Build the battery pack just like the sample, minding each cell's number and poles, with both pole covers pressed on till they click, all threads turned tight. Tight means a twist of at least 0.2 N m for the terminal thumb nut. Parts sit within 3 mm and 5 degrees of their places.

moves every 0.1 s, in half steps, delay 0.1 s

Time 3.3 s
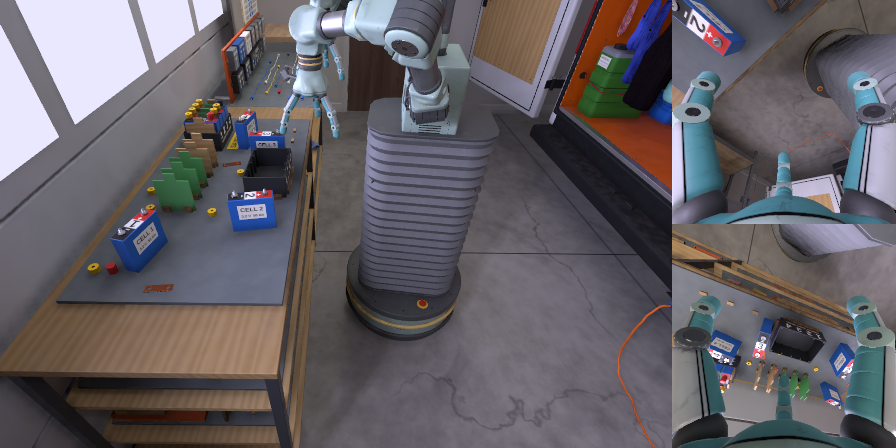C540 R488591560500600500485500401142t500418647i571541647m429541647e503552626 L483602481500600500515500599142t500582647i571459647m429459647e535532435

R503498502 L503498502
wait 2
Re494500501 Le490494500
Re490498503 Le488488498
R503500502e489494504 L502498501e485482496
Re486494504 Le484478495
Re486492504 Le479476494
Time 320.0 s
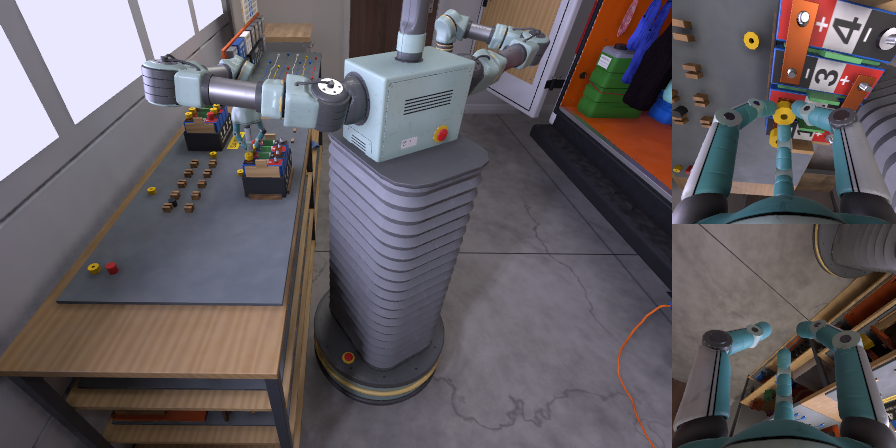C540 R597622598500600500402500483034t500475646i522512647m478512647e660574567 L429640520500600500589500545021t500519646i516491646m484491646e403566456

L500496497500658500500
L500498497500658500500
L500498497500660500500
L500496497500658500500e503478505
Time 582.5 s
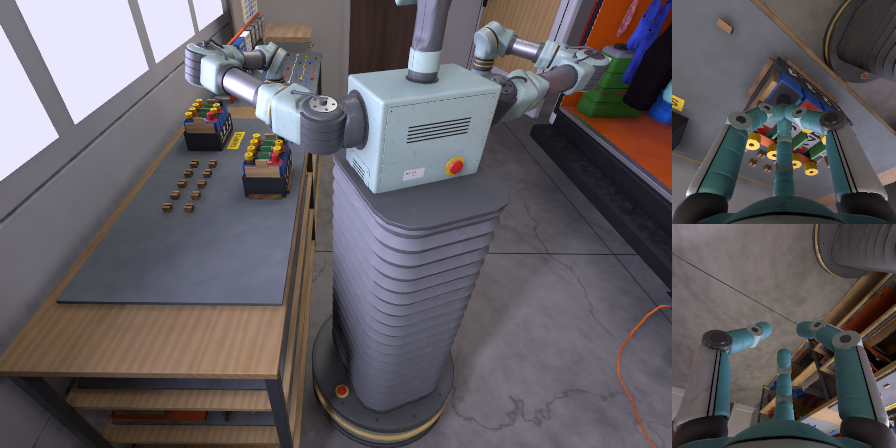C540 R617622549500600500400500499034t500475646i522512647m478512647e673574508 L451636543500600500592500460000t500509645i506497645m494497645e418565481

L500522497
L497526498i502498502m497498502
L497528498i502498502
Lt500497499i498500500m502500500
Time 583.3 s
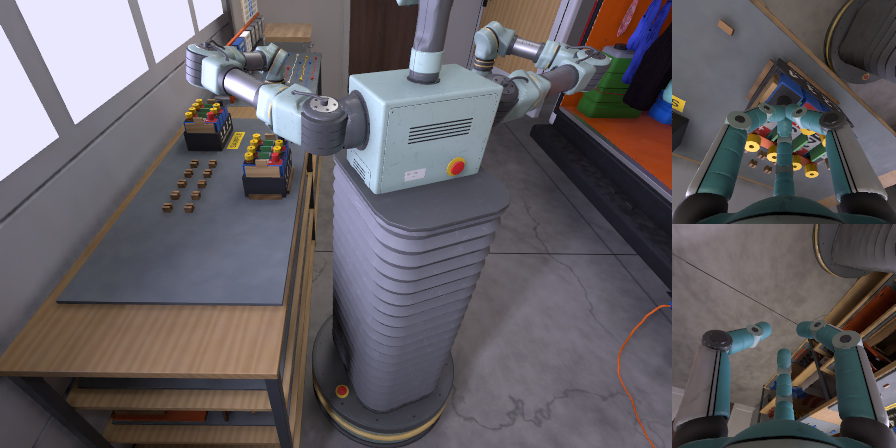C540 R617622549500600500400500499034t500475646i522512647m478512647e673574509 L451637543500600501592500460000t500509646i506497644m494497644e418565482

L497490495
L498488496
L497486498
hold
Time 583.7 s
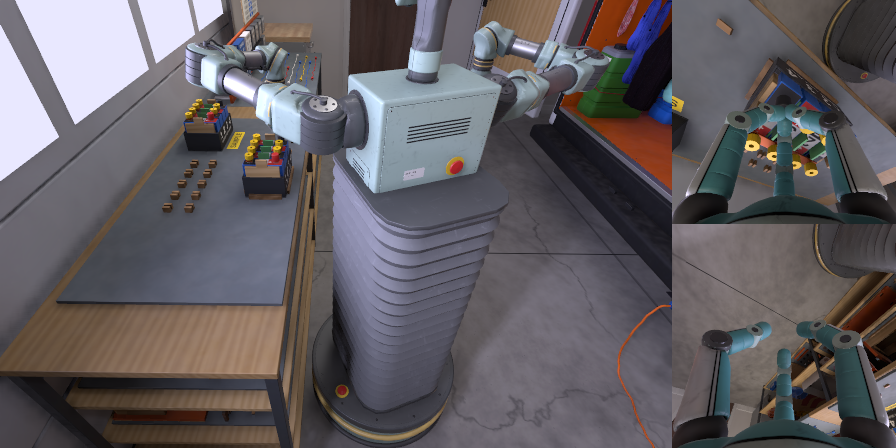C540 R617622550500600500400500499034t500475646i522512647m478512647e673574508 L451636543500600500592500460000t500508645i506497644m494497644e418564481

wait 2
L500498497
hold
Lt500494497
Lt500499498i498501498m502501498
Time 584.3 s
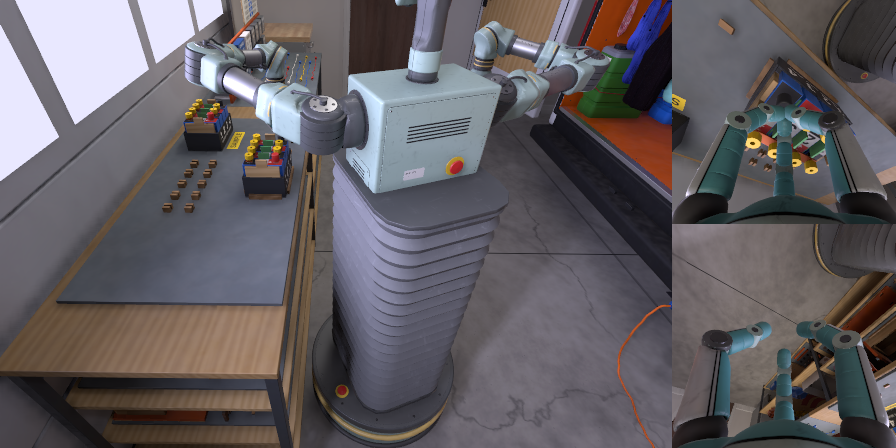C540 R617622549500600500400500499034t500475646i522512647m478512647e673574508 L451635543500600500592500460000t500508645i506497644m494497644e418564481

Lt500508500i508495501m492495501
Lt500514501i514492502m486492502
Lt500513502m487492503
hold
Li504497501
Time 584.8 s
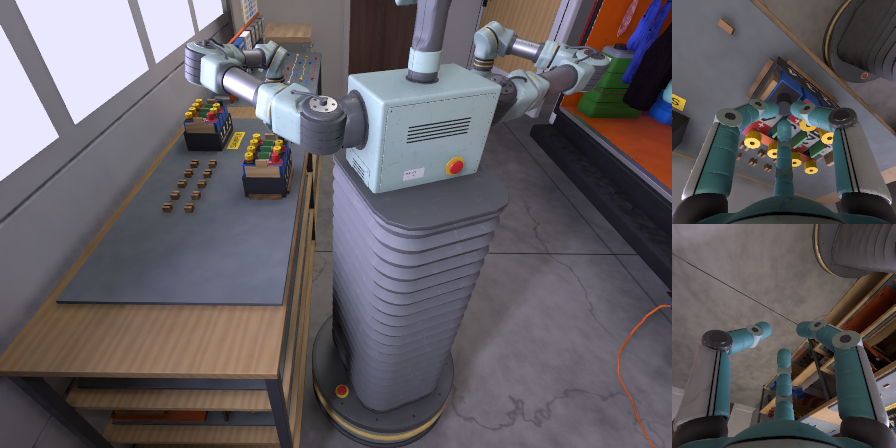C540 R617622549500600500400500499034t500475646i522512647m478512647e673574508 L451635543500600500592500460025t500521647i518490646m482490646e418564481

Lt500501500
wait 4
L500500497
L500504497
L500508497
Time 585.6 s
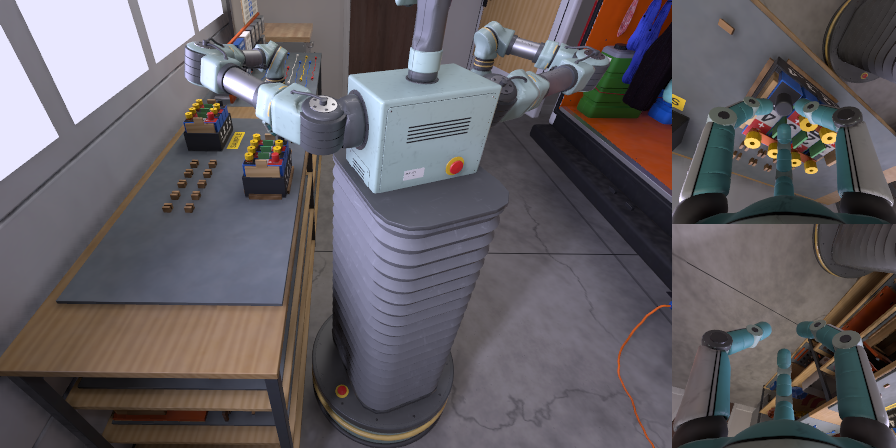C540 R617622549500600500400500499034t500475646i522512647m478512647e673574508 L451635543500600500592500460030t500523647i520488646m480489647e418564481

L498514496
L498518496
L498520496
L500520497
